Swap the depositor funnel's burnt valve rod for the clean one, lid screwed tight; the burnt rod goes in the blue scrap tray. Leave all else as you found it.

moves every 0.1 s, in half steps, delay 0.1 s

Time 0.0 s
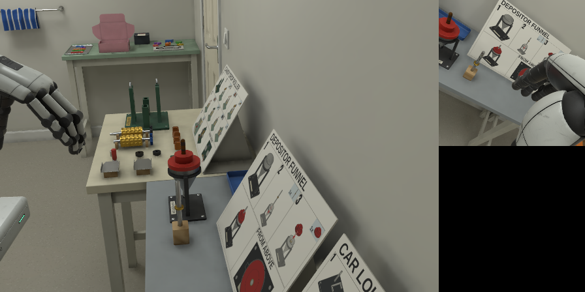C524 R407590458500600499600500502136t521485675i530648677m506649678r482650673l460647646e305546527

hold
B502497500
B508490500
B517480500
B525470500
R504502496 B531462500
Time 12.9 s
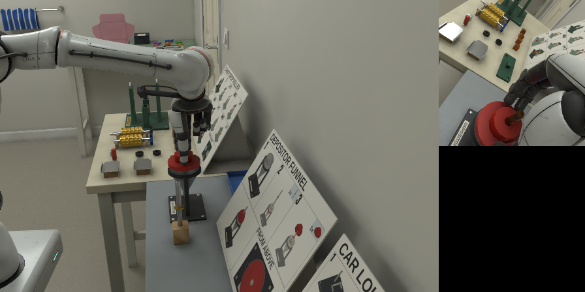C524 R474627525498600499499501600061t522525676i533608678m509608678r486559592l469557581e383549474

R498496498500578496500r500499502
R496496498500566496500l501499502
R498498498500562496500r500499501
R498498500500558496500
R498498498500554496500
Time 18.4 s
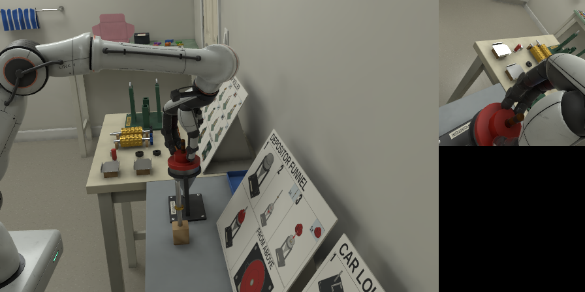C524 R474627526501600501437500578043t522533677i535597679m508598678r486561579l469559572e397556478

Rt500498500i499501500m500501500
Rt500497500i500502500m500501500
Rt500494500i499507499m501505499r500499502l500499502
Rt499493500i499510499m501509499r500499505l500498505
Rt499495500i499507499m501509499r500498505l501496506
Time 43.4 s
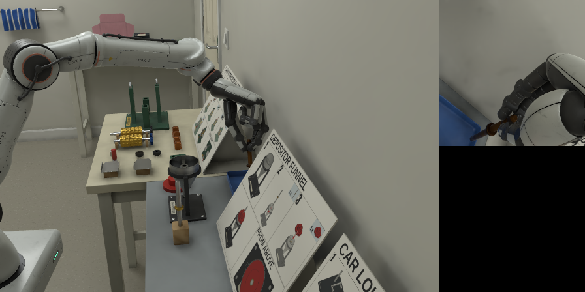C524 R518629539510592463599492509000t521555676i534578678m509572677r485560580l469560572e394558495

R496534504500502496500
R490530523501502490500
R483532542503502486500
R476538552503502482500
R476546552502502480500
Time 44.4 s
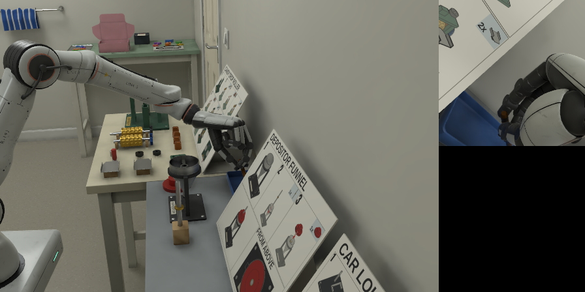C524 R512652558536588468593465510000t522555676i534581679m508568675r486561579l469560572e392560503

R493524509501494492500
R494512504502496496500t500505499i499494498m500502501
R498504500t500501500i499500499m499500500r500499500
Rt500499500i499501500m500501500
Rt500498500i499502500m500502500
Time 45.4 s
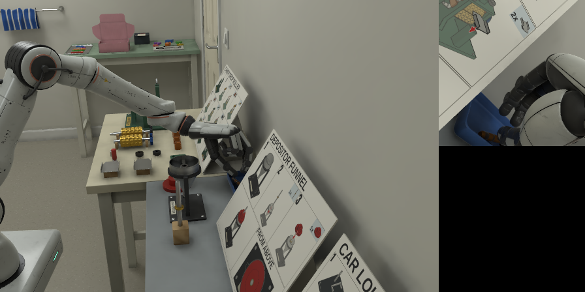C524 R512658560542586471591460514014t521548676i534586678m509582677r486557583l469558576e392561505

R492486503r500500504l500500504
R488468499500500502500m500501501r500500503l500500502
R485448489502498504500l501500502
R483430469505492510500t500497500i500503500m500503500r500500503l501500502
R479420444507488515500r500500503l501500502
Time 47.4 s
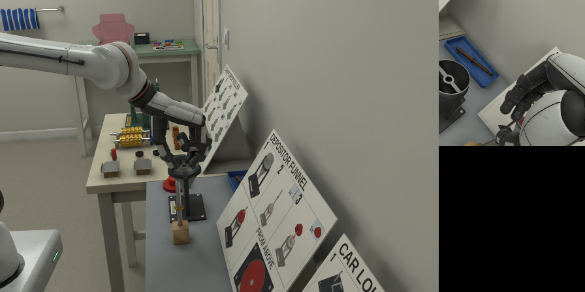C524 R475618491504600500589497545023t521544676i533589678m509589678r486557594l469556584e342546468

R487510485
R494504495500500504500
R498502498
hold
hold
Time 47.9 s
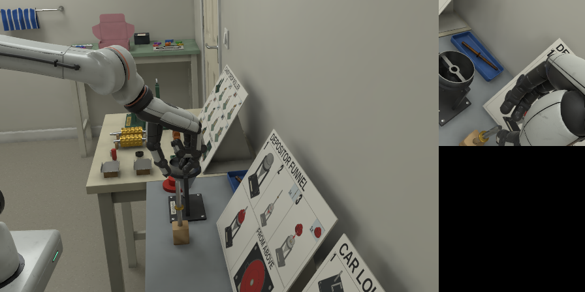C524 R473620488500600501589500546023t521544676i533589678m509589678r486557594l469556584e342546469

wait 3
R500500500
hold
hold
R500506498
R500516498t500502500i500498500m500498500
R500530498t500504500i500496500m500495500
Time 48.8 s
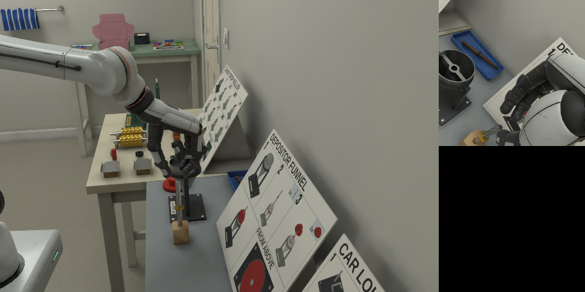C524 R473621488500600500589500546023t521544676i533589678m509589678r486557594l469556584e342546469

R500540498i500496500
R500544498t500504500i500495500m500495500
R500540500t500503500i500495500m500495500
R500528500t500503500i500495500m500495500
R498516500t500503500i500495500m500495500
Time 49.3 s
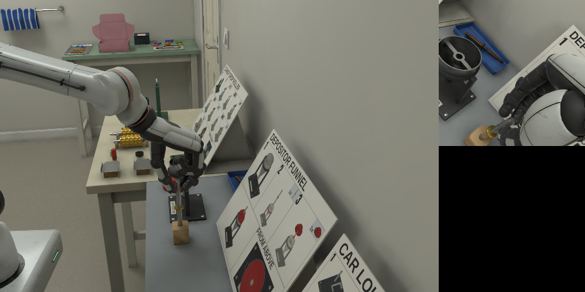C524 R473632488500600500589500546010t521550676i534582678m509581678r486557594l469556584e345546469

R498506498t500503500i500495500m500495500
Rt500504500i500495500m500495500
Rt500499500i500495500m500496500
Rt500503499i500499499m499499499r500500499
Rt501507497i499498498m499498498r500500496l501500497
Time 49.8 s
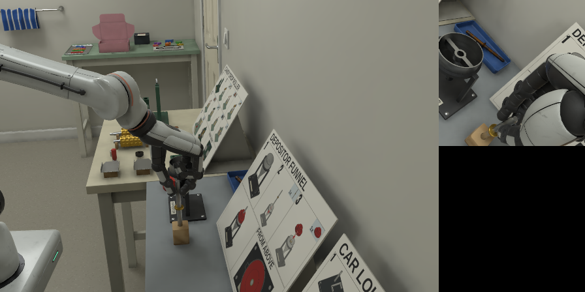C524 R473633488500600500589500546003t521551677i534576679m509575678r486557594l469556584e345546469

R500496500t501512497l501501496
R500488500t501509497i499497499m500497498r500500496
R498470498i499496499r500500496l501501496
R498452500t500505499r500500496
R499428508t500507498i499495498m500497499r500501496l501501497
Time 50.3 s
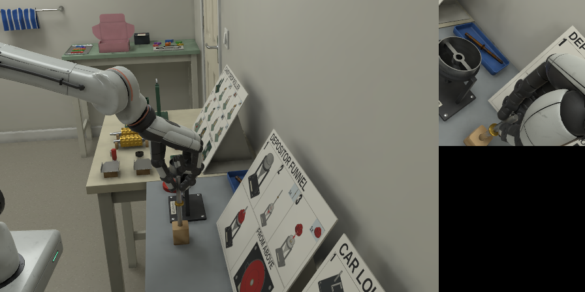C524 R473631488500600500589500546000t522555676i534577678m509575677r486557589l470557580e344546469

R499412516r499501496l500501497
R501402532i499495498r499501496l500501497
R502400550498500498500r499501496l500501497
R501406566r500501497l500501497
R500416578
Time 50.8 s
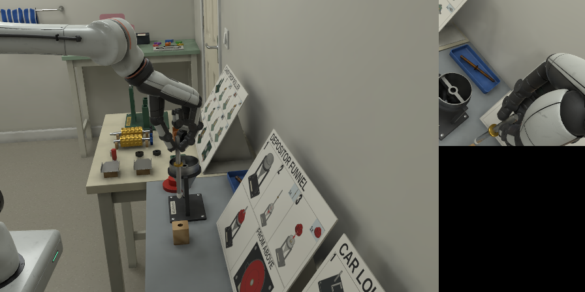C524 R473605497502600499589499545000t521555676i534576678m509575677r486558582l469559574e342546468

R501432588504500498500r500502498l500501498
R502448594
R501474588504498498500
R502500574504498498500
R502514546
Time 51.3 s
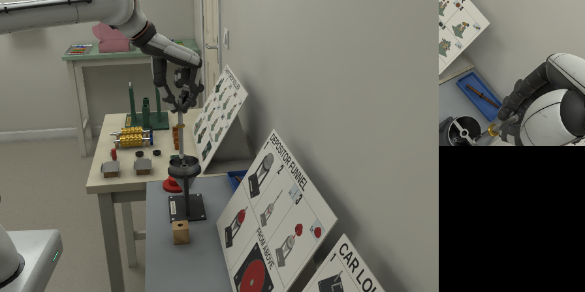C524 R474592521503600500589497546000t521555676i534576678m509575677r486560580l469560572e348545466

R500514520
R498508504
hold
hold
R498498496502500500500
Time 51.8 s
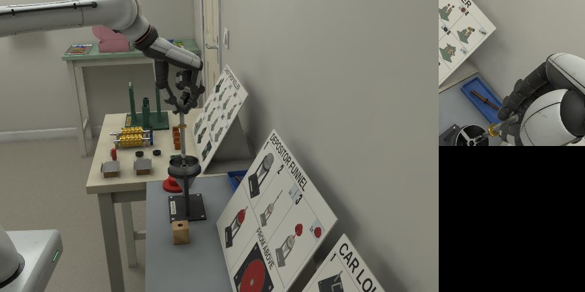C524 R474594526504600501589496546000t521555676i534576678m509575677r486560580l469560572e349545466

hold
R500498498
hold
R500502498
R500508498
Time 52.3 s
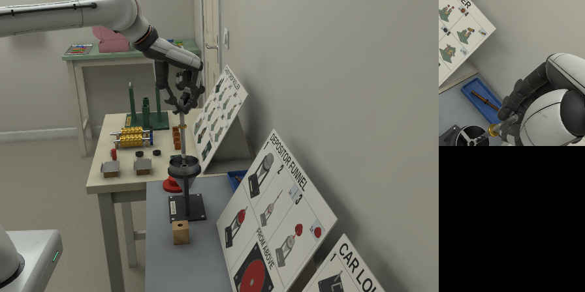C524 R474595526504600502589496546000t521555676i534576678m509575677r486560580l469560572e349545466

R500514498
R502520498
R502520498
R500516498
R498514498
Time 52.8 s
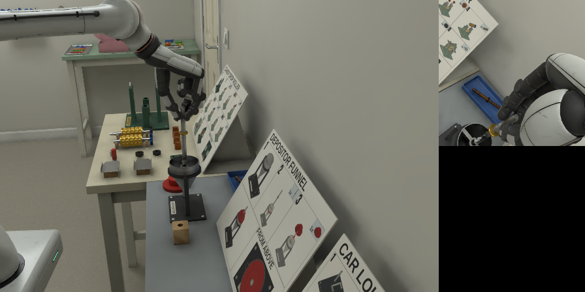C524 R475600526503600502589496546000t521555676i534576678m509575677r486560580l469560572e349545466

R498514498
R500520498
R498530500
R496542500
R496548500
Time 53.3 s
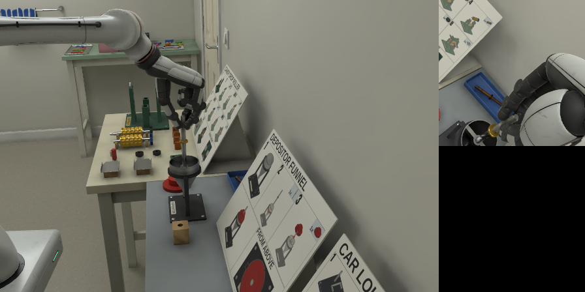C524 R475606526503600502589496546000t521555676i534576678m509575677r486560580l469560572e349545466

R498552500
R498552500
R498546500
R498536498
R500522498
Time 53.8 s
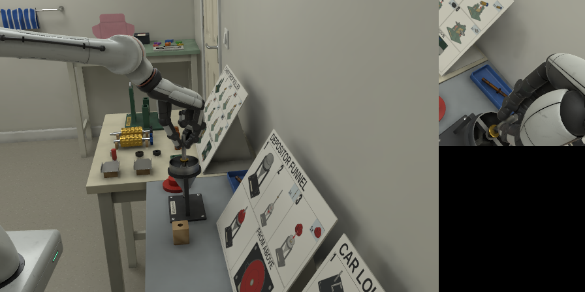C524 R474620527503600502589496546000t521554676i534576677m509575677r486560580l469560572e349545466

R500514500
hold
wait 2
Rt501505499i499500500m500501500r499501501l501499501
Rt501490501i502514502m500515502r500499505l502497503
R500494498t501475501i502528502m500527502r500497512l501497506
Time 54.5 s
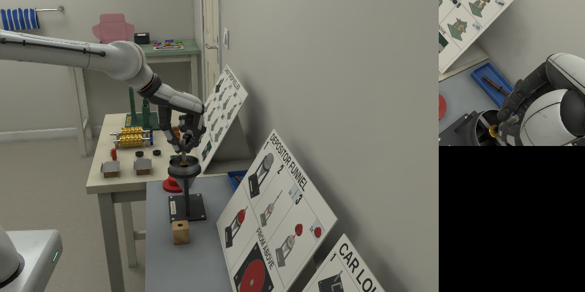C524 R474622527504600502589496546001t521554676i533576677m509575677r486560580l469559573e349545466

R498484500500498500500t501473501i500525501m500533502r500499508l501497511
R497470512500494500500t500478500i498520499m500522499r500499504
R494468529500490500500i499511499r500500503
R488488553498482502500r500500503l500500502
R482518576498472502500r500500503
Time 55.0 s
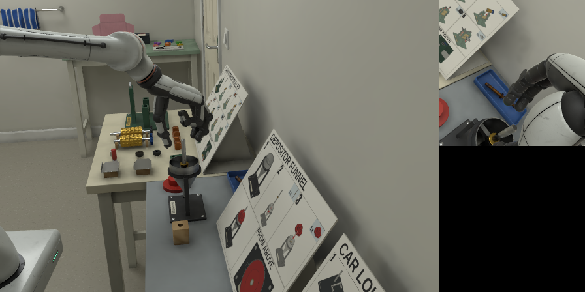C524 R473617531504600502586496551064t521524677i534609678m509610678r486558591l470555584e350545466

R479552588498468502500r500499502
R475572590500466504500
R475582584500468504500
R478578570502474502500
R484560545502482502500
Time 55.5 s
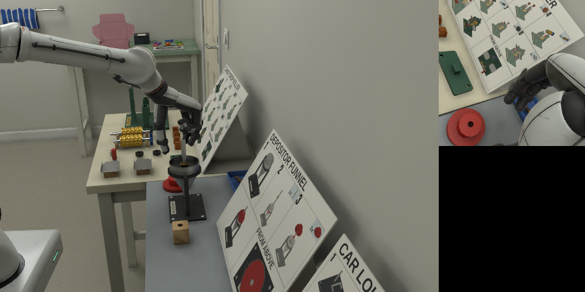C524 R467634554500600499567501574066t521523677i534610678m509610678r486557593l470555585e362545472

R490538527504488500500
R495518510504494500500
R496506502
hold
hold
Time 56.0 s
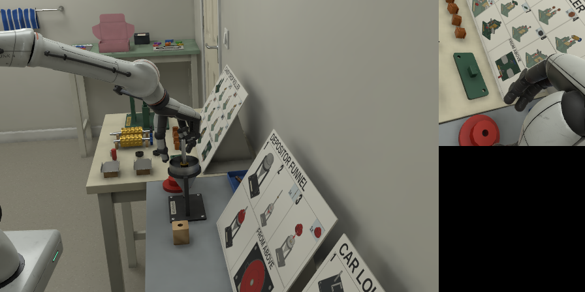C524 R465641560500600500561500579066t522523677i534610678m509610678r486557594l470555585e366546476

hold
hold
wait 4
R498512498t500501500i500499500m500499500
R496530500
R496556502
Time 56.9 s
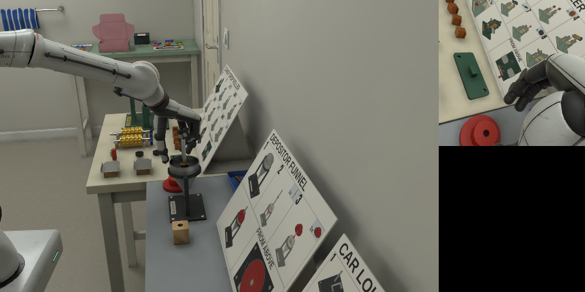C524 R465643560500600500561500579065t522523677i534610678m509610678r486557593l470555585e367546476

R496572502t500503500i500497500m500498500
R496572502t500508500i500492500m500493500
R496560500t500512500i500488500m500489500
R498540498t500511500i500488500m500489500
R500522498t500504500i500494500m500496500
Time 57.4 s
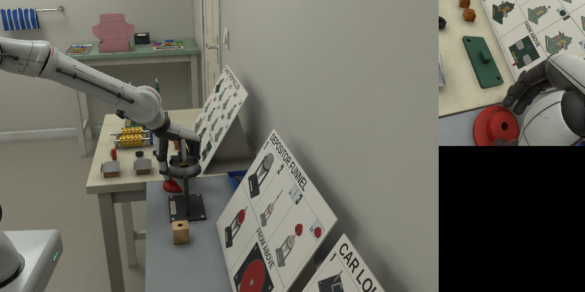C524 R464659561499600500561501579051t522530677i534602678m509603678r486557593l470555585e372547480

R500506498t500500499i499499500m500501500
Rt501514496i499495498m500496498r500501498l501500498
Rt502528492i498487496m500488496r500500496l501501496
Rt503537489i498482495m499483494r500500496
Rr500500496l501501496
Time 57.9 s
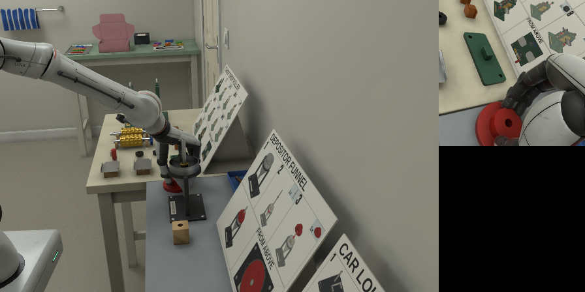C524 R464663561500600500561500579041t521535676i534597678m509598677r486557591l470556582e373547481

Rt504535490i498481495r500500496l501501496
R498494498r500501496
R498488498r500501496l500501497
R500478498500498500500i497481495r500501496l500501497
R500458498500492500500
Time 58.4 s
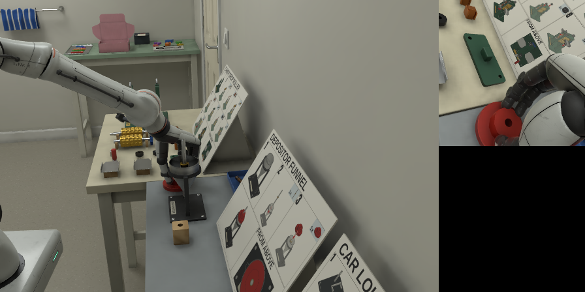C524 R464661561500600500561500579040t521536676i535597678m508597677r486558585l470558577e373547480

R500434496500484500500r499501497l500501497
R499408490502472500500
R501392484502460500500r499502498l500501498
R504382476500448500500
R507384467500440502500
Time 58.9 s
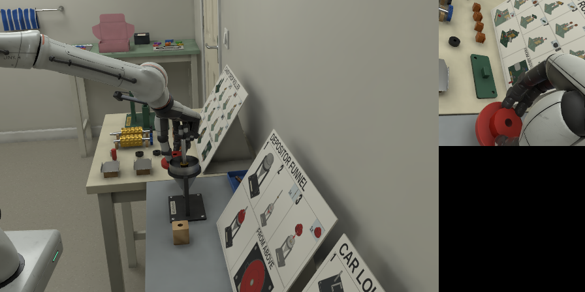C524 R464640559501600500539499592040t521536676i534597678m508597677r486559581l469559573e369546477

R509388457500438502500r500502498l500500499
R510398451500440502500
R512408447500440504500
R515420443498442504500
R519436436498442504500
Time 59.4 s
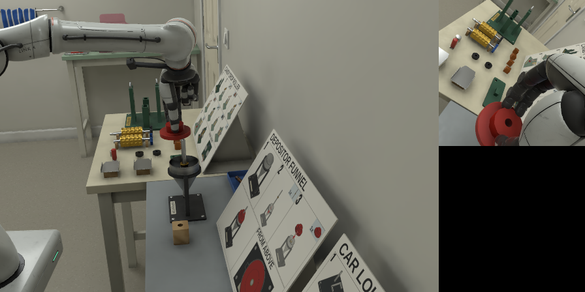C524 R467612547502600501483499599040t521536676i534597678m508597677r486561579l469559572e378548477

R518454430498444504500
R520478428496452504500
R519502434496460504500
R516516451496472504500
R511518467496484504500
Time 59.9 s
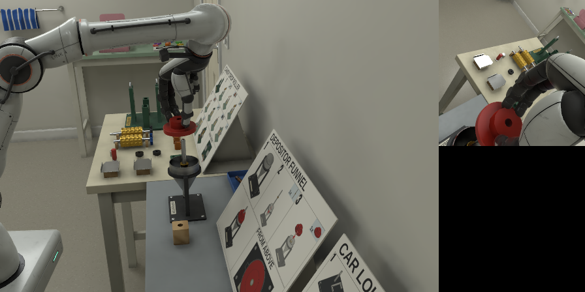C524 R473605529501600502441499581040t521536676i534597678m508597677r486561579l469559572e395554479

R505512482496492502500
R499506490
hold
hold
hold
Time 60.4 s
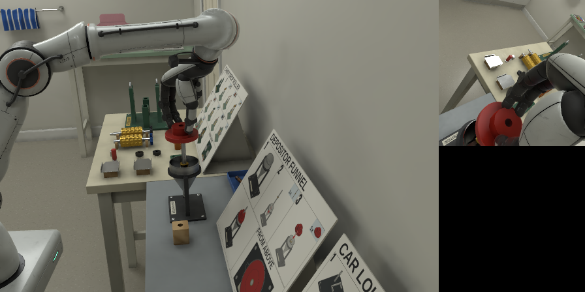C524 R474608526500600500437500578040t521536676i534597678m508597677r486561579l469559572e399556479

R498502498
R498504498
R500506498
R500510498
R498514498
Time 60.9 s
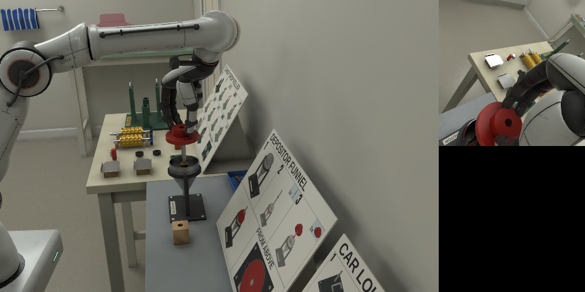C524 R474609526500600500437500578040t521536676i534597678m508597677r486561579l469559572e399557479

R498514498
R498512498
R498510498
R498506496
R498504496
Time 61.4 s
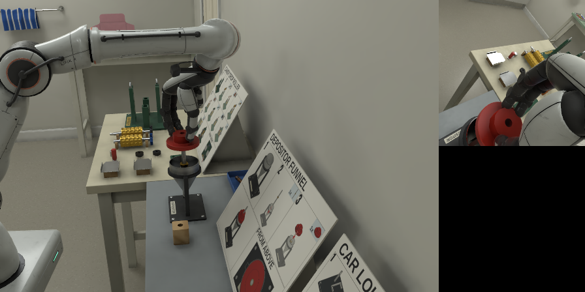C524 R474613526500600500437500578040t521536676i534597678m508597677r486561579l469559572e399557479

hold
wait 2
Rt505534489i497480494
R498498498
R496508498
R496520498
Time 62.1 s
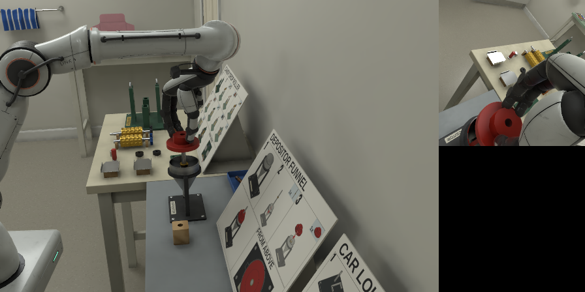C524 R474614526500600500437500578040t521536676i534597678m508597677r486561579l469559572e398556479

R498534498
R498542498
R498540498
R498530498
R498518498
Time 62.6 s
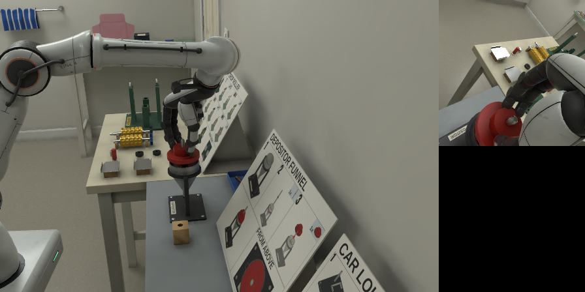C524 R474623526500600500437500578040t522536676i534597678m508597677r486561579l469559572e398556479

R496508498500504500500
R496502498500524500500
R496500498500550500500
R496500498502574500500
R498500498502588500500
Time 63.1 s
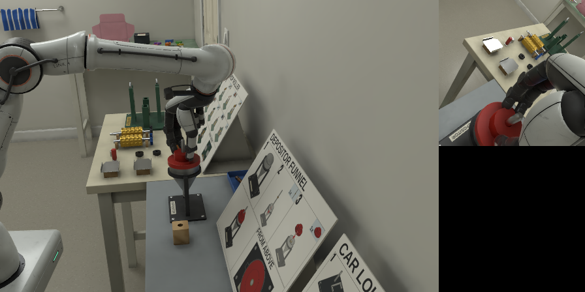C524 R474626526500600499453501588040t521536676i534597678m508597677r486561579l469559572e394554477

R498500498502590498500
R498500498500588498500
R498500498500582498500
R498500498502572496500
R498500498500564496500
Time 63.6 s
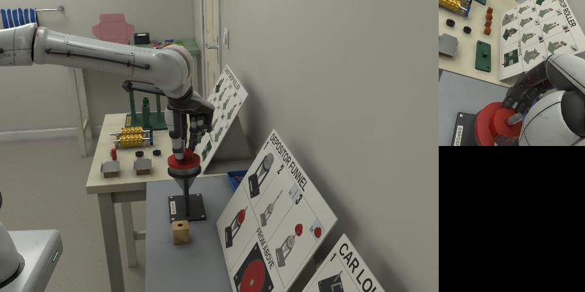C524 R474626526498600499532501595040t522535676i534597678m508596676r486561579l469559572e370546472

R498500498500562498500
R498500498498556498500
R498502496498550498500m501486496
R500502496498548498500
R500502496498546498500
